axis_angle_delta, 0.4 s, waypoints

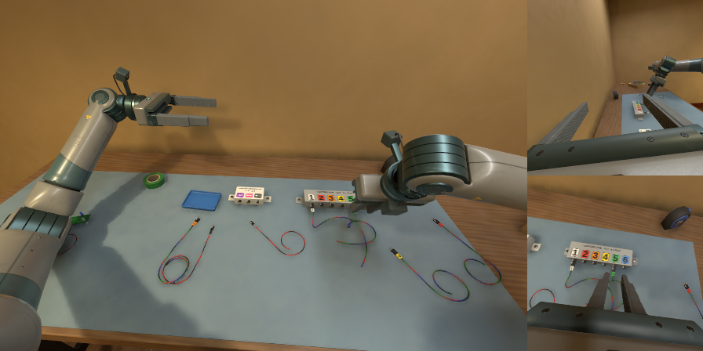R 562 -147 60, 49 7 -87, 14 -99 0, 28. L 670 285 233, 24 -97 -7, -97 -24 4, 128. Camera 140 19 467, 76 16 -62, 21 -98 0

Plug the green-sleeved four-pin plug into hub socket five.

right position: -6.0 -3.8 6.0; rotation: -0.11 0.99 0.01 7.9
left position: 0.0 0.0 0.0; rotation: 0.74 -0.66 0.12 0.1
